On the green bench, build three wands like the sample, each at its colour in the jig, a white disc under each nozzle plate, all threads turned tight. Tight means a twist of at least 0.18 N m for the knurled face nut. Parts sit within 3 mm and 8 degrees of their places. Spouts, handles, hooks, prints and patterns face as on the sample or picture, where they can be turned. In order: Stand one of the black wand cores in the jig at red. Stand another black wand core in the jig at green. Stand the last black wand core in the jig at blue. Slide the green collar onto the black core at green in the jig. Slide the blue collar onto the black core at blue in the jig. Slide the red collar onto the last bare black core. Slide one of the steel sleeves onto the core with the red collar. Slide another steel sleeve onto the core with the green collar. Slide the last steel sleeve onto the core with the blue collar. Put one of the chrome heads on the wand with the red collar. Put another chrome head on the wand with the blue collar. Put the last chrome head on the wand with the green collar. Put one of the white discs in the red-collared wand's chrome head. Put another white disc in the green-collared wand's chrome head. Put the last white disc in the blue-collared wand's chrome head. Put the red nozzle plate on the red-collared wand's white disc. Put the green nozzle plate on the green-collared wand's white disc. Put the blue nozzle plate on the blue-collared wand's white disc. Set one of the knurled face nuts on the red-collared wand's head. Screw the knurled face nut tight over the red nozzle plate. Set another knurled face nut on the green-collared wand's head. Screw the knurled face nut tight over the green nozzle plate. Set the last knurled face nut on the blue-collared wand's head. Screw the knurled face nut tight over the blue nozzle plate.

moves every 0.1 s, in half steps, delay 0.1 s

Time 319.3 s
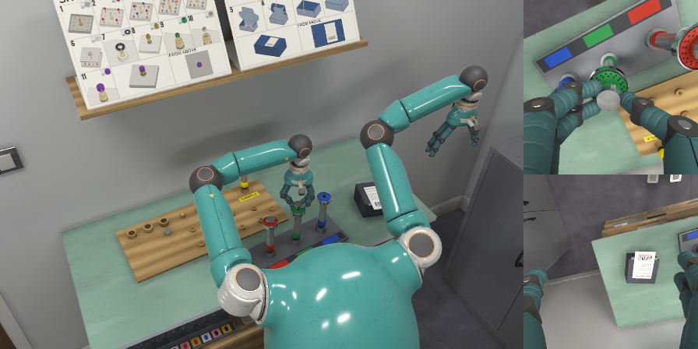C542 R639744549500600500404500473126t500425646i512574647m488574647e576720530 L524794540500600500400500497017t500517645i512484647m488483646e457741506

L500508500
L500508500
L500500500
hold
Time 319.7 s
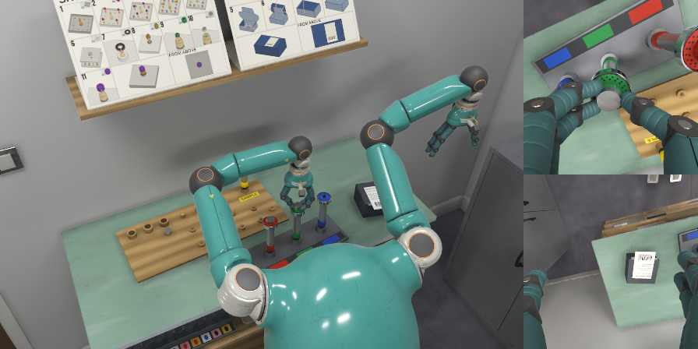C542 R639744549500600500404500473126t500425646i512574647m488574647e576720530 L524796540501600501400501497017t500517645i512484646m488483646e457741506

hold
hold
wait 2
L499500502500546500500
L499502502500592500500
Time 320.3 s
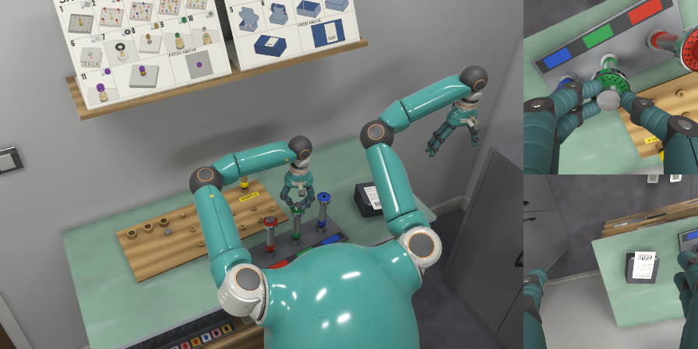C542 R639744549500600500404500473126t500425646i512574647m488574647e576720530 L524795540500600500400500497017t500517645i512484646m488483646e457741506

L499502502500608500500
L499500502502608501500
L500502500503610499500
L500502500500610500500
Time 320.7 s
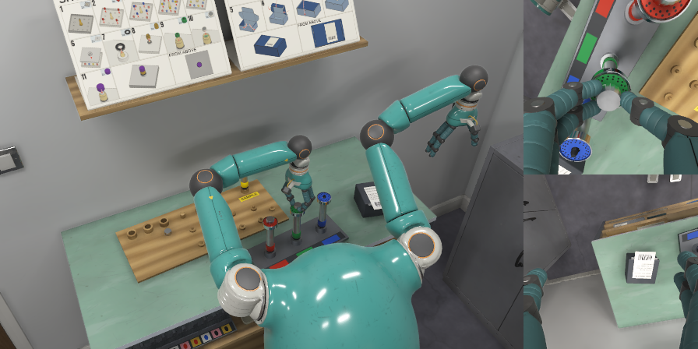C542 R639744549500600500404500473126t500425646i512574647m488574647e576720530 L524795540501600500424500565017t500517645i512484646m488483646e457744507

L499502502500612500500
L501502503502612501500
L502502501502612501500
L502502501502610501500
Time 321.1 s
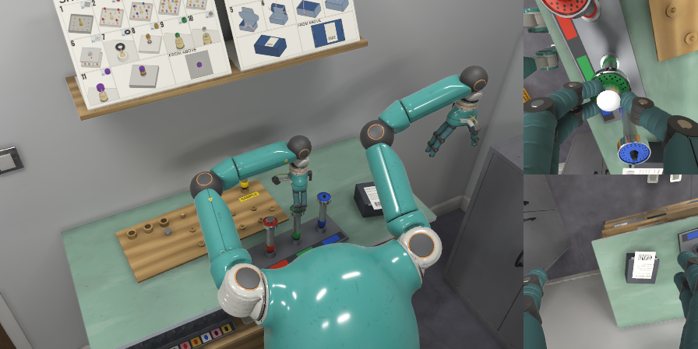C542 R639744549500600500404500473126t500425646i512574647m488574647e576720530 L524795540501600500497500600017t500517645i512484646m488483646e457747507

L502502501500608500500
L500502500500610500500
L500502500502612501500
L503502499502610501500
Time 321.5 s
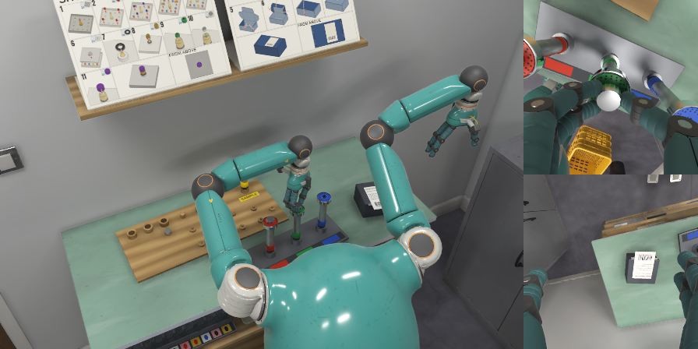C542 R639744549500600500404500473126t500425646i512574647m488574647e576720530 L524796540501600500571500570017t500517645i512484646m488483646e458749508

L503502499500610500500
L500502500500610500500
L500502500501612498500
L501502498501610498500
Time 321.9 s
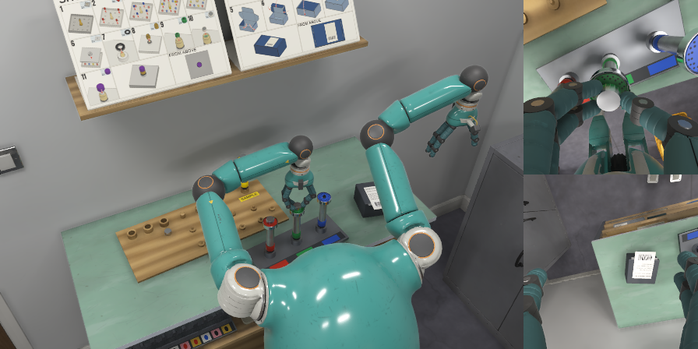C542 R639744549500600500404500473126t500425646i512574647m488574647e576720530 L525796540500600500600500505017t500517645i512484646m488483646e458751508

L501502498502610501500
L500502500502610501500e500498500
L500502500500612500500e497482497
L498502499500610500500
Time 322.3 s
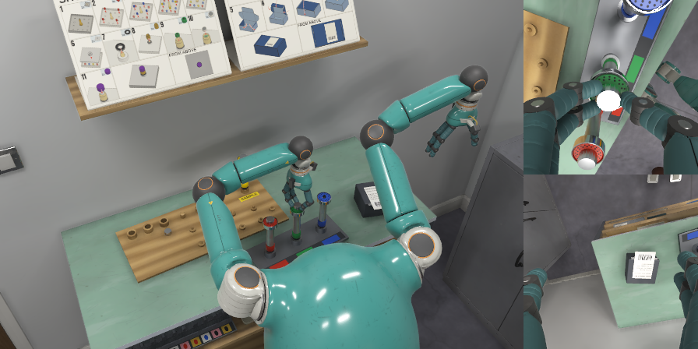C542 R639744549500600500404500473126t500425646i512574647m488574647e576720530 L525796540501600501572500430017t500517645i512484646m488483646e458752508

L498500499500610500500
L498502499500612500500
L498502499500610500500
L498500499503610499500
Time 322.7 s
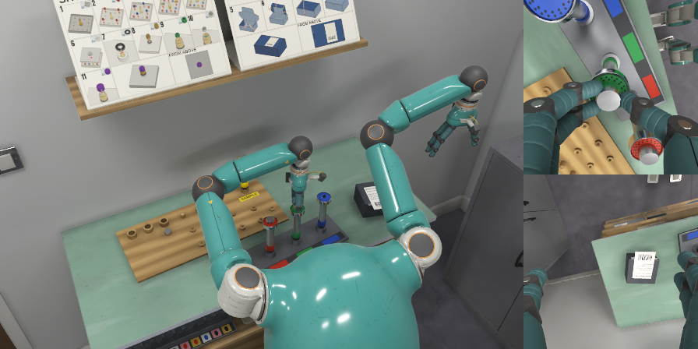C542 R639744549500600500404500473126t500425646i512574647m488574647e576720530 L525796540501600500498500400017t500517645i512484646m488483646e458752508

L500502500503612499500
L499502502500604500500
L500500500499564502500
hold
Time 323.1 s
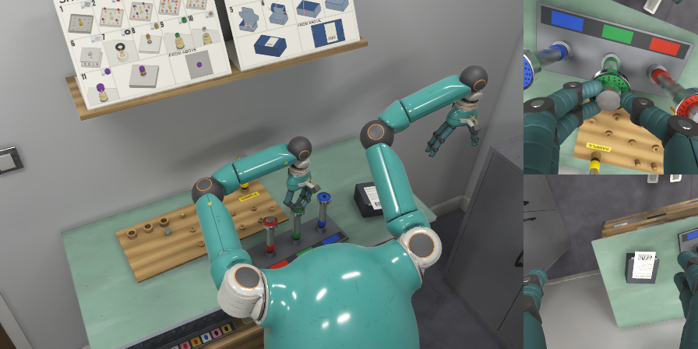C542 R639744549500600500404500473126t500425646i512574647m488574647e576720530 L524796540501600500419501441017t500517645i512484646m488483646e458754508

hold
L500502500500500500500
Lt500489496i500509497m500508497
L500500500500498500500t500496499i500503499m500503499
L500500500500492500500t500501500i500499500m500499500
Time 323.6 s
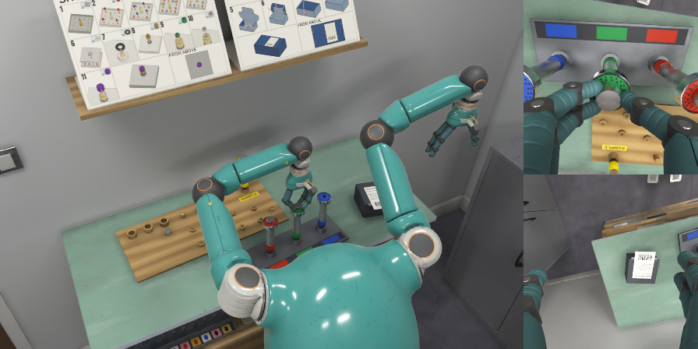C542 R639744549500600500404500473126t500425646i512574647m488574647e576720530 L524796540501600500414501449017t500517645i512484646m488483646e458754509

L500502500500474500500t500502500i500498500m500498500
L500502500500454500500t500503500i500497500m500497500
L500500500500426500500t500504500i500496500m500496500
L502498501500404500500t500505500i500495500m500496500
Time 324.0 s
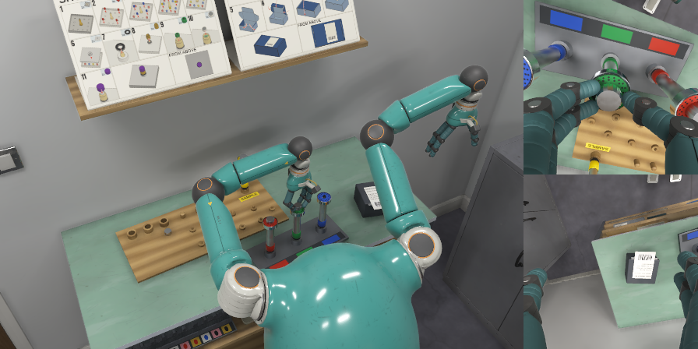C542 R639744549500600500404500473126t500425646i512574647m488574647e576720530 L524796540501600500425501434022t500520646i512481647m488480646e458753508

L502500501498394499500
L502500501498392499500t500502500
L500500500500394500500e499486497
L502500501500394500500
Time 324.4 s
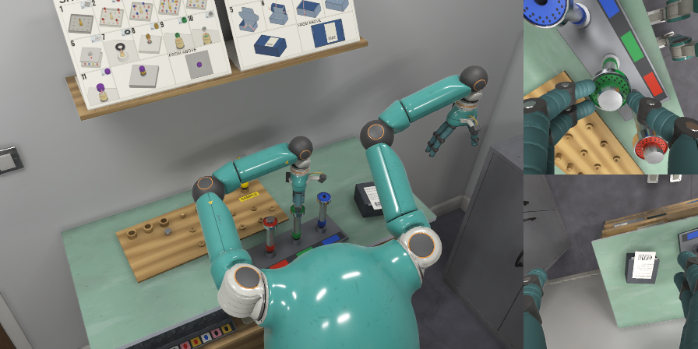C542 R639744549500600500404500473126t500425646i512574647m488574647e576720530 L525796540501600500501500400031t500525646i512477647m488477646e458752508

L502500501500394500500
L502500501498394499500
L501498503498392499500
L499500502500392500500
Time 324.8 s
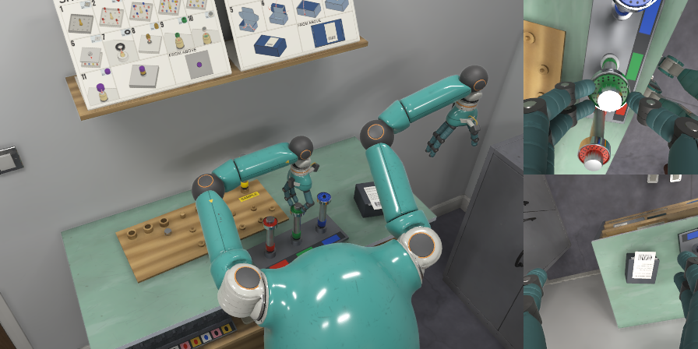C542 R639744549500600500404500473126t500425646i512574647m488574647e576720530 L525796540501600500572499431031t500525646i512476647m488477646e458750508

L499500502500394500500
L499500502500394500500
L499500502500392500500
L499500502498394499500
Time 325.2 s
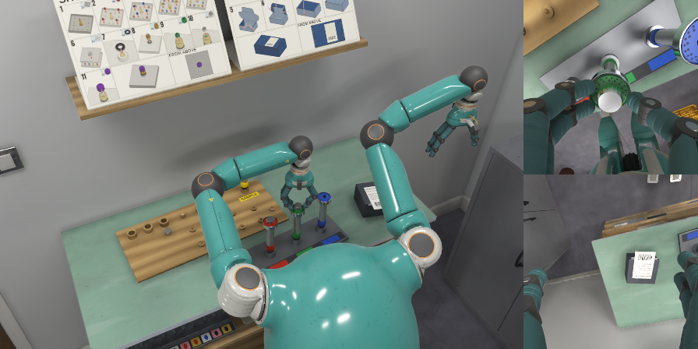C542 R639744549500600500404500473126t500425646i512574647m488574647e576720530 L525796540501600501600499504031t500525646i512476647m488477646e458748508

L499500502498394499500e499482496
L497500501500392500500
L497498501500394500500
L498500499498394499500
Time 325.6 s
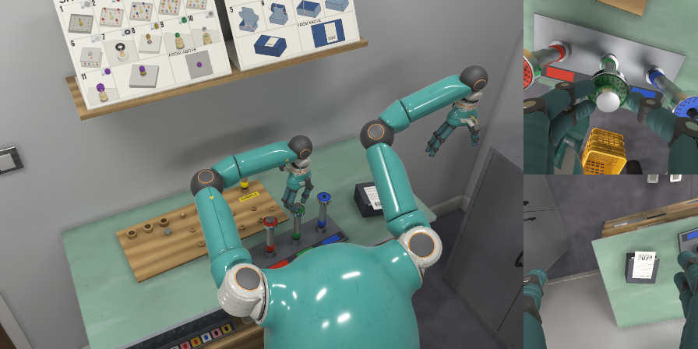C542 R639744549500600500404500473126t500425646i512574647m488574647e576720530 L525795541501600501567499574031t500525646i512476647m488477646e458744507

L497500501498392499500
L498500499500394500500
L498500499500394500500
L498500499498392499500
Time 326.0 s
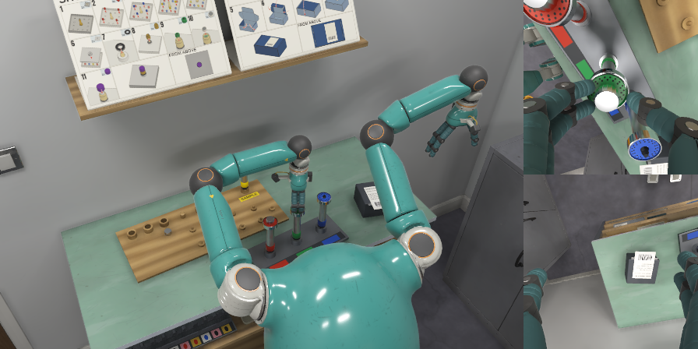C542 R639744549500600500404500473126t500425646i512574647m488574647e576720530 L524795541501600501503499600031t500525646i512476647m488477646e457742506

L498500499498392499500
L498498499498394499500
L499500497498394499500
L499500497500392500500
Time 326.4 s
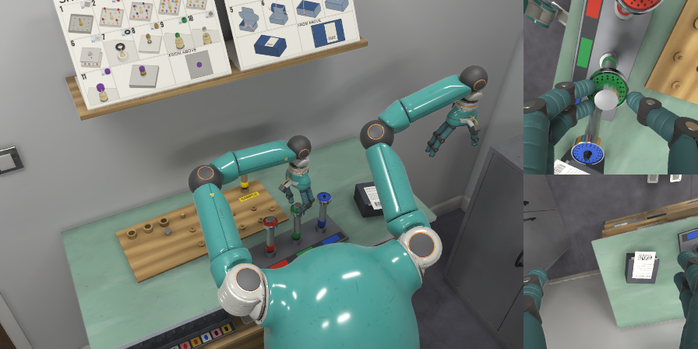C542 R639744549500600500404500473126t500425646i512574647m488574647e576720530 L524795541501600500424501565031t500525646i512476647m488477646e457739505

L499500497499392502500e505474493
L501498498498402499500
L501500498498438499500
L500500500500476500500
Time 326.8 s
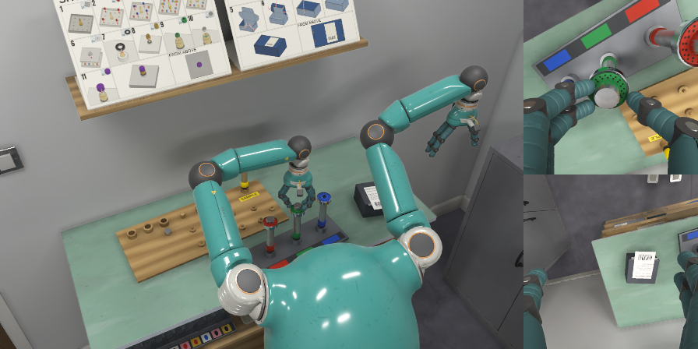C542 R639744549500600500404500473126t500425646i512574647m488574647e576720530 L524795540501600500400501496031t500525646i512476647m488477646e458734504

L500500500
L500500500
Lt500495500i500504500m500504500
L500500500500504500500i500505500m500505500
L500500500500508500500t500495500i500505500
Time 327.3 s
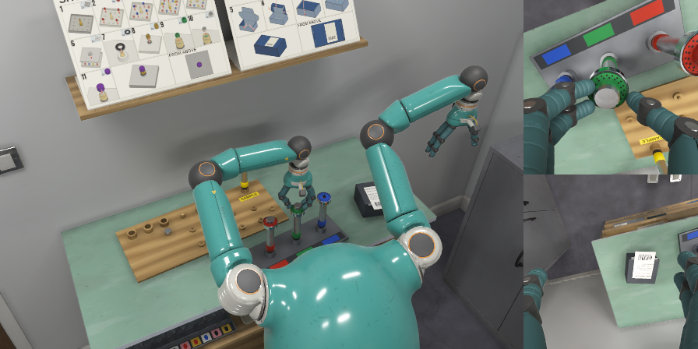C542 R639744549500600500404500473126t500425646i512574647m488574647e576720530 L524795540501600501400501492030t500524646i512477647m488477646e458734504

L500500500500526500500t500495500i500505500m500505500
L500500500500548500500t500495500i500505500m500505500
L499500502500572500500t500499500i500501500m500505500
L499502502500592500500t500495498i500504498m500503499
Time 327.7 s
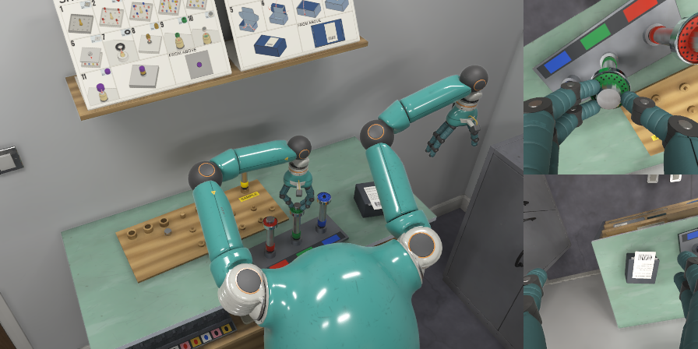C542 R639744549500600500404500473126t500425646i512574647m488574647e576720530 L524795540501600501401501512020t500519646i512482647m488482647e457735504

L501502503500602500500t500490496i500508497m500506498
L501502503502604501500t500486494i500511496m500508496
L502500501502606501500
L502500501500606500500t500487495m500509497
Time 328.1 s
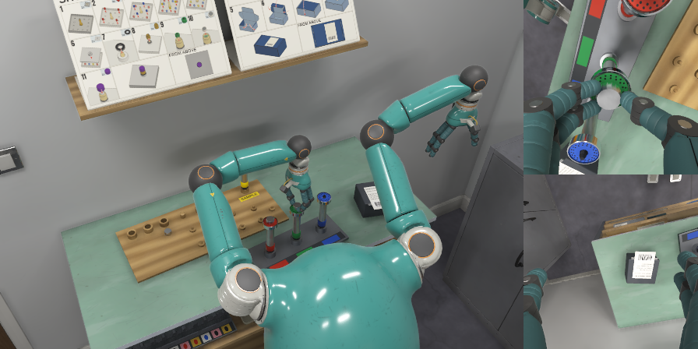C542 R639744549500600500404500473126t500425646i512574647m488574647e576720530 L524795540501600500433500575017t500517645i512482647m488483647e457739505

L501500503500604500500
L502500501502604501500
L502500501502604501500
L503500499500606500500
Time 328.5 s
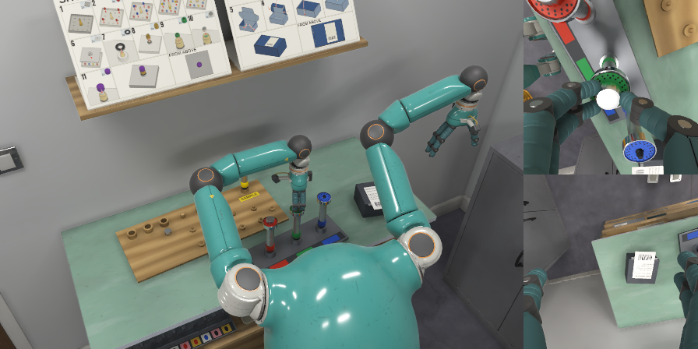C542 R639744549500600500404500473126t500425646i512574647m488574647e576720530 L524795541501600500496500600017t500517645i512482647m488483646e457742506

L503500499500604500500
L501500498502604501500
L501500498502606501500
L503500499500604500500
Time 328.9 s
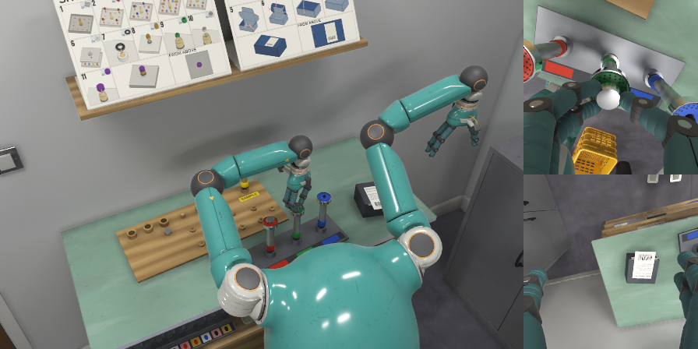C542 R639744549500600500404500473126t500425646i512574647m488574647e576720530 L525795540501600501575499567017t500517645i512482647m488483646e458745507

L503500499500604500500
L501500498500604500500
L501500498500606500500
L501500498500606500500
